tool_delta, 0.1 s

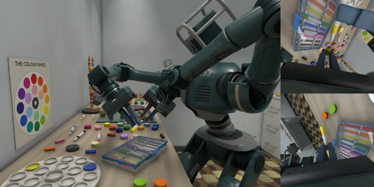R -13 183 607, 63 76 -17, -73 65 21, 11. L 23 183 703, -50 73 46, -74 -64 21, 14. Base. Camera 331, 0 13 99, 100 -1 0

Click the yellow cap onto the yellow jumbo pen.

R499500500500500500489 L500499498500500500487 B500500500
